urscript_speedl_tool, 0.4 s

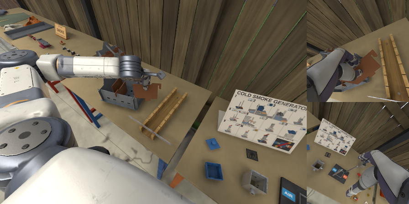R 563 208 -69, 0 100 0, 54 0 84, 96, tips 15 -12 123, 21 106 124, 4 106 125, -13 107 122, -28 104 102. L -36 435 460, 1 100 6, -21 6 -98, 0, tips 16 -41 124, 22 -54 126, 4 -53 125, -12 -51 122, -27 -51 109. Head 33 50. Camera 716, 0 77 64, 100 0 0

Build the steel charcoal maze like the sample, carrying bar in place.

speedl(in_tool([0.000, 0.000, 0.000, 0.00, 0.00, 0.00]), a=5) # right
rq_move(0) # right
set_thumb([0.000, 0.000, 0.000]) # right
set_index([0.000, 0.000, 0.000]) # right
set_middle([0.000, 0.000, 0.000]) # right
set_ring([0.000, 0.000, 0.000]) # right
set_little([0.000, 0.000, 0.000]) # right
speedl(in_tool([-0.079, -0.093, -0.081, 0.00, -0.03, -0.69]), a=5) # left
rq_move(255) # left
set_thumb([-0.003, 0.001, 0.003]) # left
set_index([0.001, 0.002, 0.000]) # left
set_middle([0.000, 0.000, 0.000]) # left
set_ring([-0.001, 0.001, -0.002]) # left
set_little([0.000, 0.000, 0.000]) # left
set_head([0.00, 0.00])
